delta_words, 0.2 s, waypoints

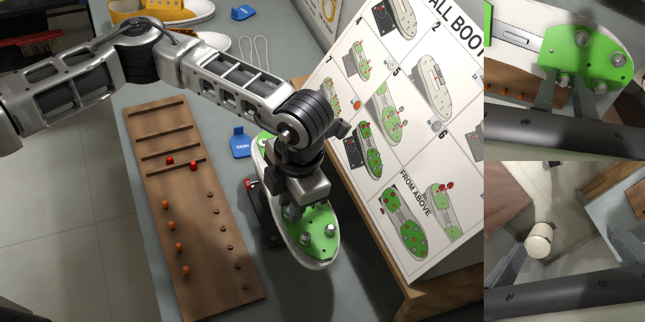R -146 517 91, 0 100 0, 9 0 100, 110. L 80 692 444, 0 100 0, 43 0 -90, 23. Base. Camera 873, 0 79 61, 100 0 0

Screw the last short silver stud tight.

R right 0 L right 0 ccw 29 B500500500
